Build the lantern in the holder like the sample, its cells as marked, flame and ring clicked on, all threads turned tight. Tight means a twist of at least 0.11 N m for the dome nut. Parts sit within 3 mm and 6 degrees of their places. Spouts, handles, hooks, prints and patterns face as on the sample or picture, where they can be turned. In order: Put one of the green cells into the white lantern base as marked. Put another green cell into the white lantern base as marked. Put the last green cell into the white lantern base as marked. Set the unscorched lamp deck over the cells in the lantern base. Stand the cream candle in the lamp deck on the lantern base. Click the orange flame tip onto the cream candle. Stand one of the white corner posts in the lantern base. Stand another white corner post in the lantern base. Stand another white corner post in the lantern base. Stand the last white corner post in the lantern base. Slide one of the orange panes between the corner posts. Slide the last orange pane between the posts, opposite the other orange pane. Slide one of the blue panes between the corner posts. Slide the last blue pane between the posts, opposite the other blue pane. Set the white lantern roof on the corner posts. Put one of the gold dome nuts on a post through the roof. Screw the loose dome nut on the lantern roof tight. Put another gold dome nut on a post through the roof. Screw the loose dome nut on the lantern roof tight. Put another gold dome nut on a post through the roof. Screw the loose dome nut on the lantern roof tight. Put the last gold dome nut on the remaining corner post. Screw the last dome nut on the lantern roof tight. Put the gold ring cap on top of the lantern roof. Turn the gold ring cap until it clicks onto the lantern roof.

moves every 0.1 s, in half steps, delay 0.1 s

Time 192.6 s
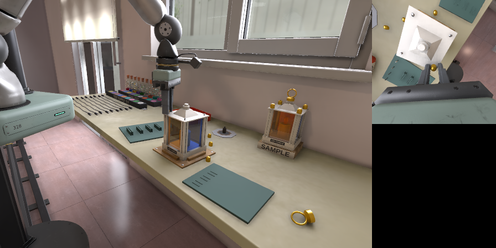C520 R488544401500600500493500400020e420425404

R500500500500392500500
R500500500500390500500
R500500500498390500500
R500500500498392500500
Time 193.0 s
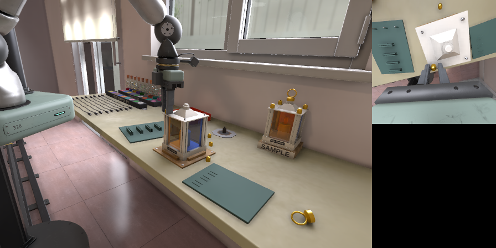C520 R488544401500600500562500421020e421424398

R500500500500392500500
R500500498500390500500
R500500500500390500500e504502473
R500502502500392500500
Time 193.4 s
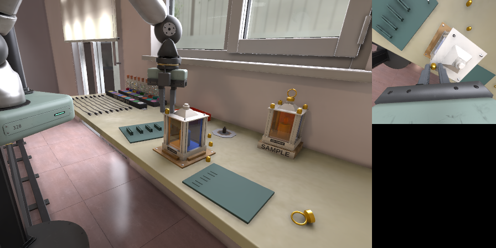C520 R488544401500600500600500503020e421425390

R500500500500390500500
R500500498500390500500
R500500500500390500500
R500500502500392500500
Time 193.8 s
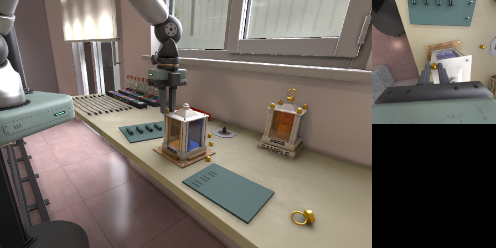C520 R488544401500600500564500577020e422426382

R500500500500392500500
R500500500500420500500
R500500500500464500500
R500500500
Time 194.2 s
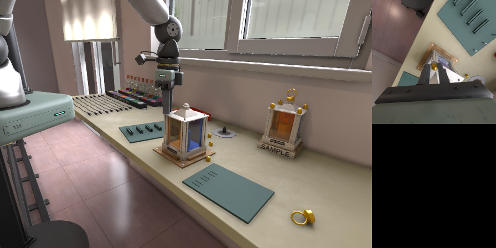C520 R488544401500600500513500599020e423427377

R500500500500500500480
hold
hold
hold
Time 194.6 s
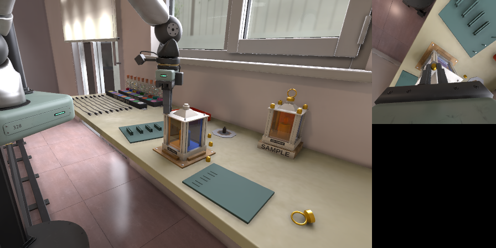C520 R488544401500600500512500599014e423427376

hold
R500500500500530500500
R500500500500574500500
R500500500500602500500e496492539
R500500500500610500500
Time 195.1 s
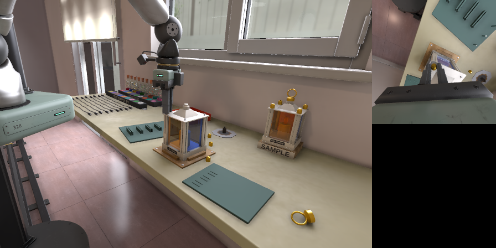C520 R488544401500600500538500593014e423426379

R500500500500610500500
R500500500500608500500
R500500500500610500500
R500500500500610500500
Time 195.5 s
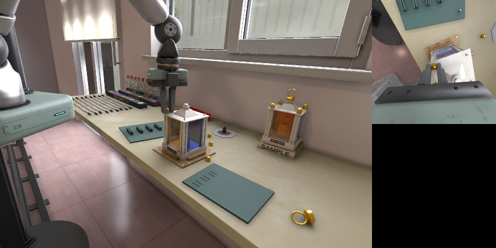C520 R488544401500600500594500534014e422425387

R500500500500610500500
R502502500500612500500
R502502500500612500500e498500539
R502500500500610500500
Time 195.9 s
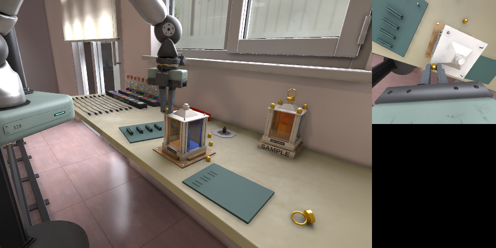C520 R488544401500600500583500444015e421424396

R502500500500610500500
R502502498500610500500
R502502498500612500500
R500502498500612500500
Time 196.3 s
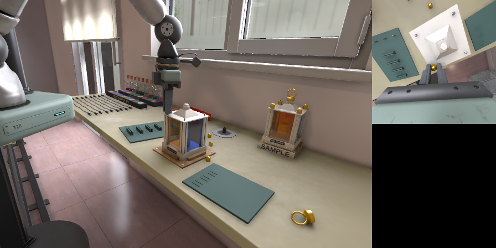C520 R488544401500600500514500401015e421425403

R500500500500610500500
R500500500500610500500
R500500500500610500500e498510543
R498500500500610500500
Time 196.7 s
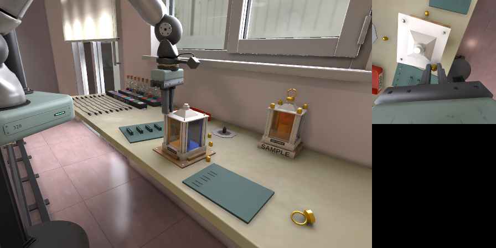C520 R488544401500600500436501423015e420426411

R498502500500610500500
R500502498500612500500
R500502500500612502500
R500502500500610502500
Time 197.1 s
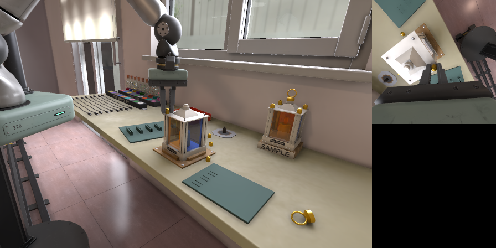C520 R488544401501600500401501486015e419428417

R502502500500610500500
R502502500500610498500
R502502500500610498500e499522547
R502502500500608500500
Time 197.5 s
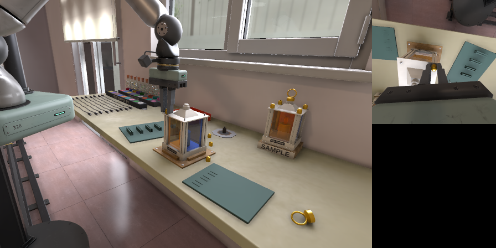C520 R488544401500600501430500572014e419433428

R502502500498580500500
R502502498498536500500
R500502498500508500500
R502500498500502500500
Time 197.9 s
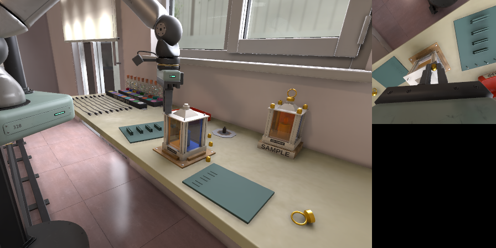C520 R488544401500600500469500595014e419435432

hold
hold
R500502498500520500500
R500502498500552500500
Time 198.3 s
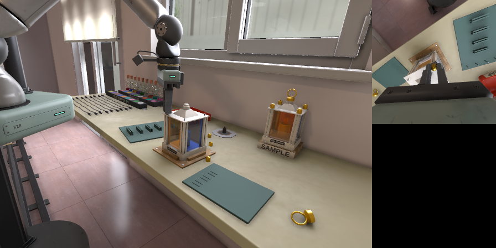C520 R488544401500600500472500596014e419436433

R500502498498552500500
hold
R500500500500504500500
hold
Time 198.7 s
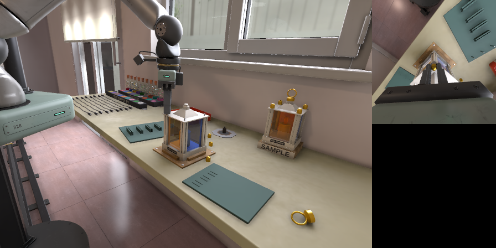C520 R488544401500600500499500600014e419437435

R500500500500500500510
R500500500500500500506
hold
hold
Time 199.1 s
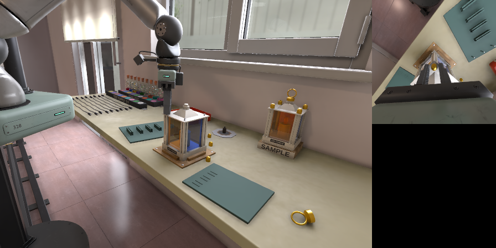C520 R488544401500600500499500600020e419437435

hold
hold
R500478500
R502454498500498500500
R507446495502482500500
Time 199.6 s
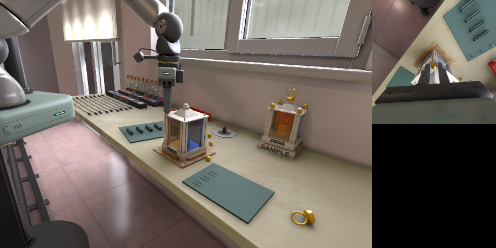C520 R488541401500600500499500600020e419436435

R517452493504464501510
R530474487505442503500
R538494484507426505500
R542504482511418504500
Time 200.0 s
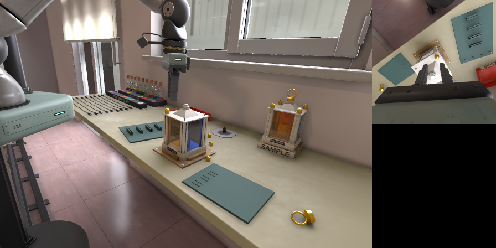C520 R494533399497600503458496591030e421433427

R542504482512416502500e546518455
R542506484512416500500
R542506484512418498500
R542504482514418498500
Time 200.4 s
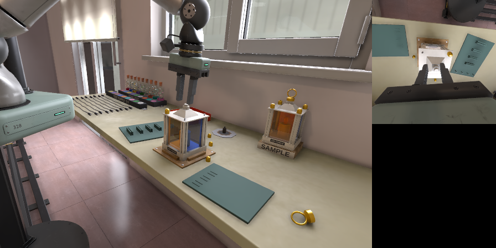C520 R503534395492599509413489547030e430437416

R542504482516418498500
R542506484516418496500
R542506482518418495500
R540510484518422495500
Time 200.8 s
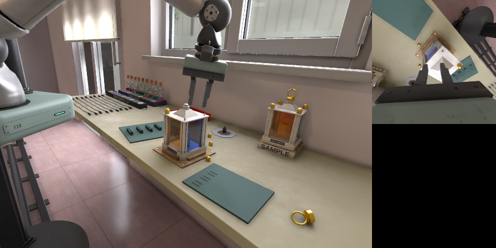C520 R511535391488598513401488493030e437442408

R536516484515430494500
R529526490513440494500
R525538490513452494500
R519552491510464497500
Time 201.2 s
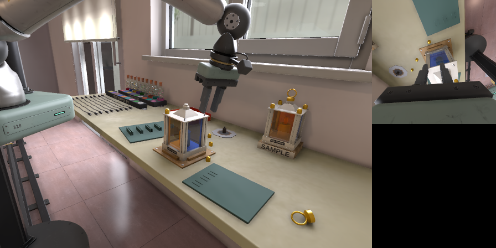C520 R519541388483597518419497442030e446453397

R513562494508476497500
R508574499504486497500e520542499
R504580499502494498500
R500582502
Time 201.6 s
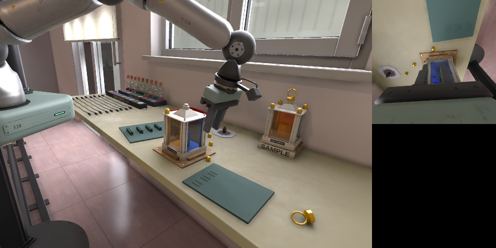C520 R521554387482597519427500432030e450460395

R500576498
R500556498
R500534500
R500516500
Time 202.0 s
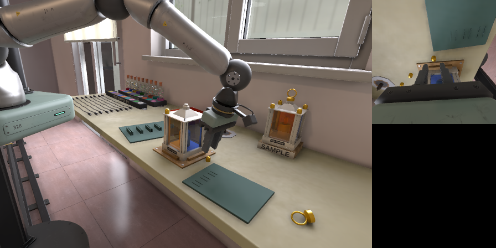C520 R521568387482597519427500432030e454468394

R500506500
hold
hold
R500516502
R500530502
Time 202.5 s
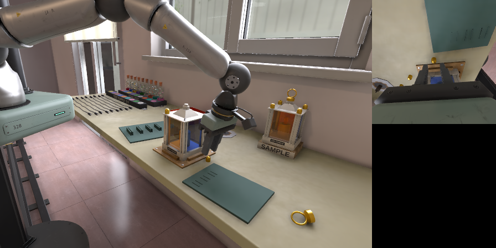C520 R521570387483597519427500432030e454470394

R500532500
R500522500
R500512500
R500504500
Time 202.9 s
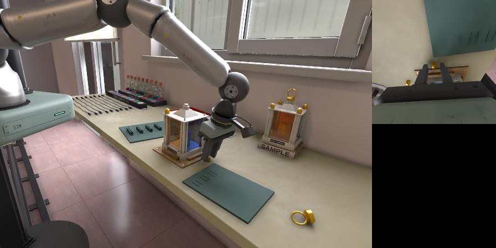C520 R521576387482597519427500432030e456474394

hold
R500500500500500500470
hold
hold
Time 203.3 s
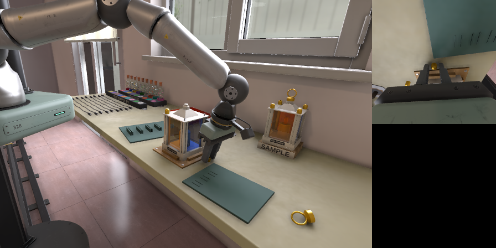C520 R521576387483597519427500432014e456474394

hold
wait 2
R500480500
R500458500
R500430500
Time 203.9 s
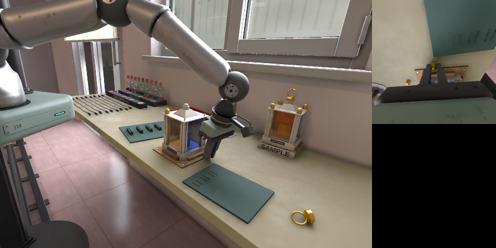C520 R521572387483597519427501432014e455471394

R500408500
R498400500500496500500
R498408502500490498500
R500424502501482496500e481462507
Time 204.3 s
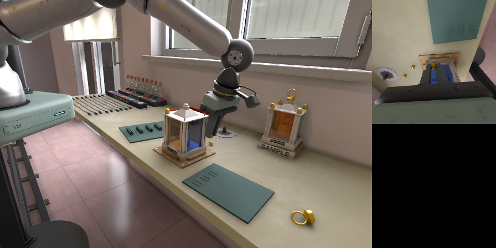C520 R521554387483597519428501430014e451462394

R498440502503474493500
R499460504504462489500
R499476506504452485500
R499488506504446483500
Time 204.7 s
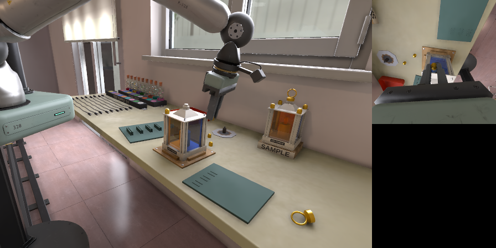C520 R521542388486598517452508413014e446452395

R497496507504442483500
R499498506504440485500
R499496506502440486500
R499496508502440484500
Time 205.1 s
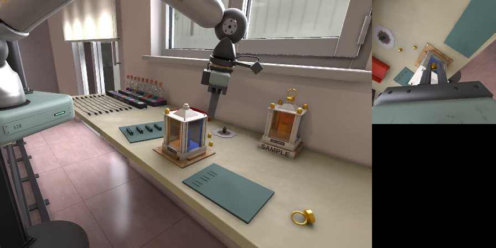C520 R521541390490598514491514401014e444449394

R497496509502440484500
R497496507500440486500
R497496507498440486500
R499496508498440486500
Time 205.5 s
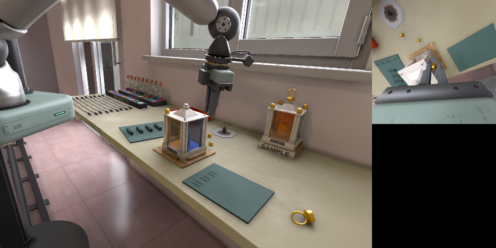C520 R520540391496599512537512408014e441444393

R499498508496440486500
R499496506496440486500e488484500
R497496507496440488500
R497496507494440489500
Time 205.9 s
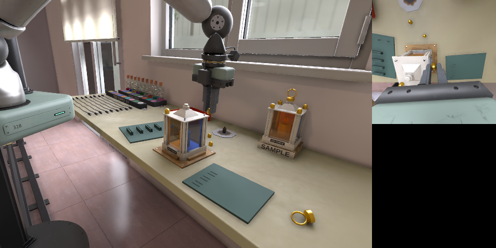C520 R520539393502600508576504435014e438441392

R499496506494440489500
R499496508494438489500
R497498509492438489500
R497496507490440489500
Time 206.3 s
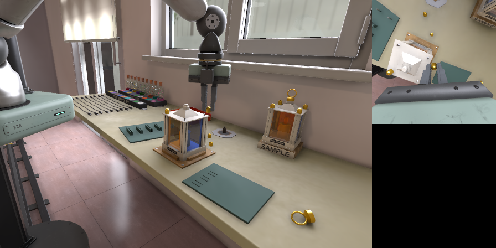C520 R519539395507600506597495476014e436438390

R497496507491440491500
R499496506491440491500
R499496506488440490500
R497496509489440492500
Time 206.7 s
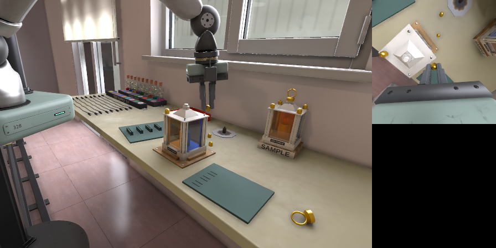C520 R519538396513599502595487529014e433434387

R497496509487440494500
R499496506487442492500
R499496508487440492500
R499494506485440494500e490492500
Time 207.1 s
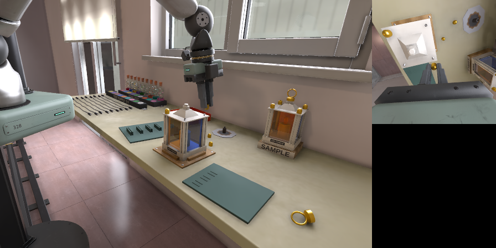C520 R518537398518598500575486565014e431433386

R497496507483442494500
R497496509483442494500
R497498507483442494500
R499510504487454496500
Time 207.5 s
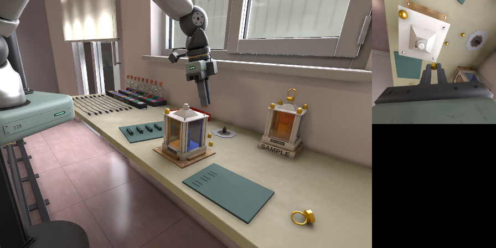C520 R518536399523597496538494592014e429431386

R499520504490468498500
R500516502494482499500
hold
hold
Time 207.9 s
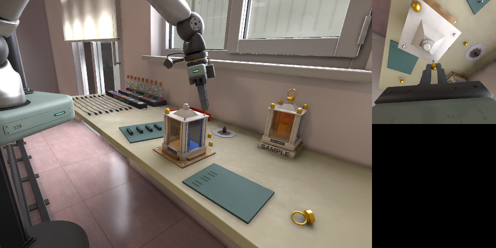C520 R518539400526597495518500598014e430432385

hold
R500506500
R500512498
R500516498
R500514500
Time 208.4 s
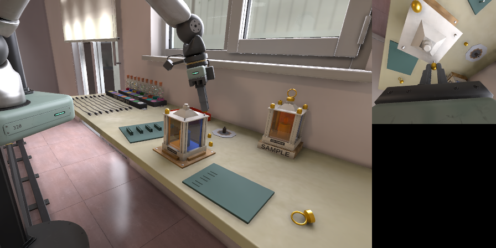C520 R518541400526597495518500598014e430432385

R500512502
R500508500
hold
hold
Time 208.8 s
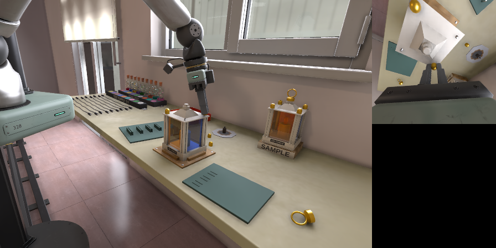C520 R518543400526597495518500598014e431433385

R500500500500500500511
hold
hold
R500500500
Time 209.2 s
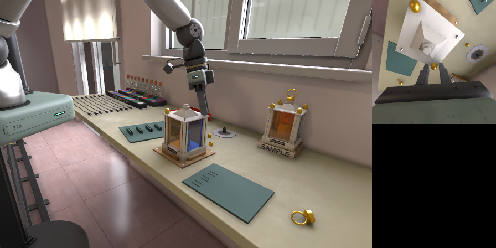C520 R518543400526597495518500598025e431433385

R500502500501500508500
R500502500503500522500
R500502500507500531500
R498502500507500533500
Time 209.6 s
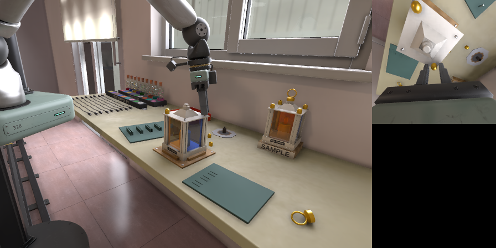C520 R518543400512599498518500598025e435438382

R498500500506500525500
R498500500502500512500
R498500500501500504500
hold
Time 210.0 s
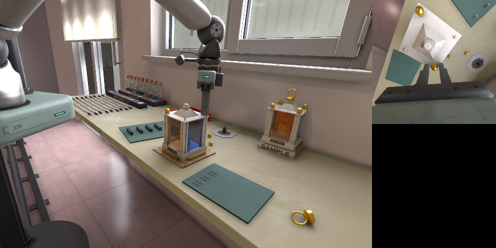C520 R517543400500600500518500598025e439443381

hold
R500500500500500500475
hold
hold
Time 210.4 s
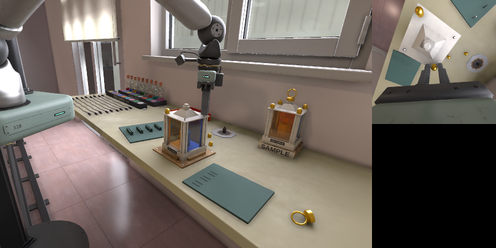C520 R517543400500600500518500598014e439443381

hold
R500500500500526500500
R500502500500570500500
R500502500500600500500
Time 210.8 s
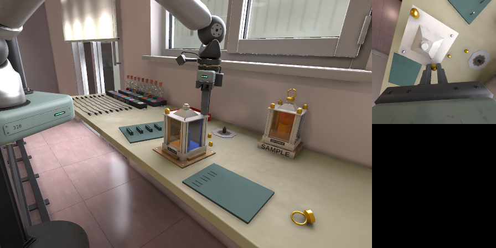C520 R517543400500600500542500591014e439442382

R500502500500608500500
R500502500500608500500e498494539
R500502498498610500500
R500502498498610500500
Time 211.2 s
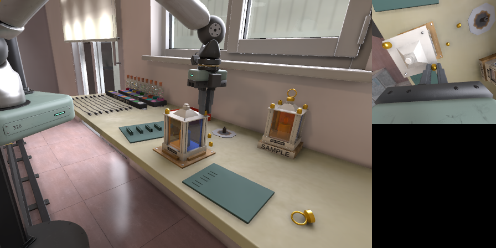C520 R517543400500600500595500530014e438441390

R500502498500608500500
R500502498500610500500
R500502498500610500500
R500502498500608502500
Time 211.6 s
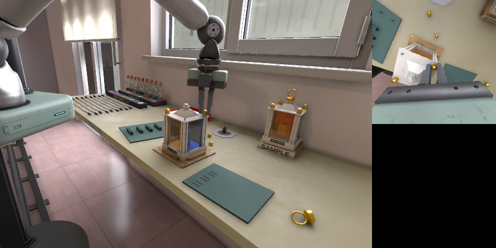C520 R517543400500600500591500459014e438441395

R500502500500610502500
R500502500500610500500
R498502500500610500500e498506541
R500502500500610502500
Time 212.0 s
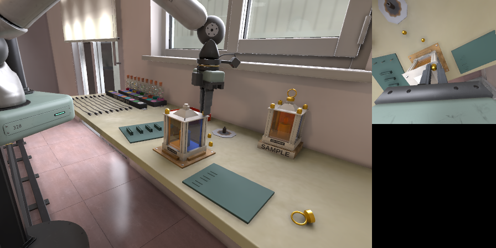C520 R517543400501600500531500405014e438441402

R500502500500608502500
R500502500500608500500
R500502500500610500500
R500502500500610500500
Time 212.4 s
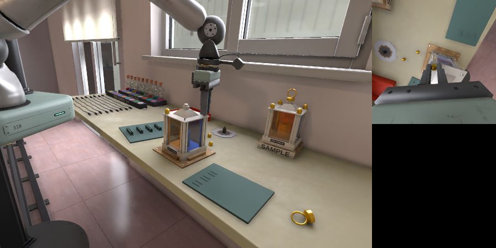C520 R517543400500600500441500419014e437444411

R500502500500610500500
R500502500500610500500
R500502500500608500500
R500502500500608500500e501520536
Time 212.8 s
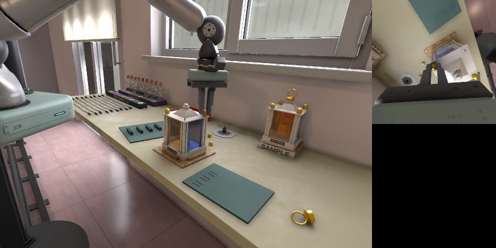C520 R517543400500600500401500490014e437446418

R500502500500610500500
R500502500500610500500
R500502500500610500500
R500502500500610502500
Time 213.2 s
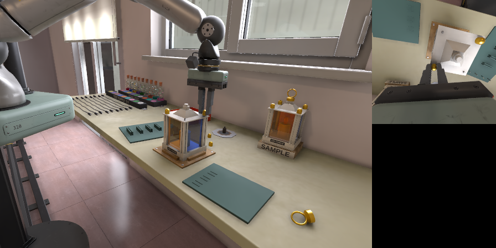C520 R517543400500600500419500559014e437449423

R500502500500608500500
R500502500500584500500
R500502500500540500500
hold
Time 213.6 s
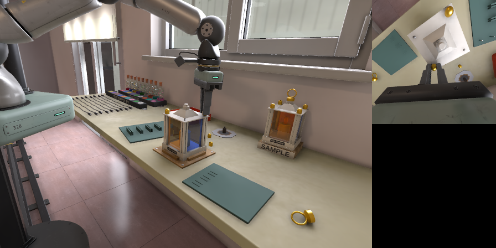C520 R517543400500600500475500597014e437453428

hold
R500502500500500500510
R500502500500500500506
hold
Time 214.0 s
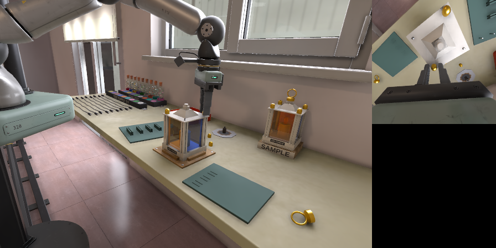C520 R517543400500600500476500597024e437453428

hold
R500500500500492500500
R500500500500454500500e501496496
R502498500500412500500
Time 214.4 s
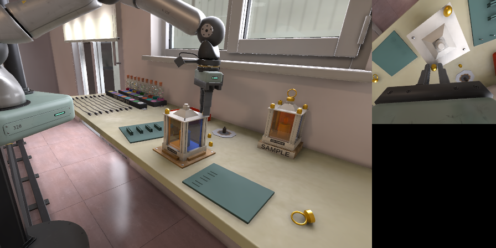C520 R517543400500600500462500592020e437453428

R502500500500394500500
R500500500500390500500
R500500500500390500500
R500498500500390500500
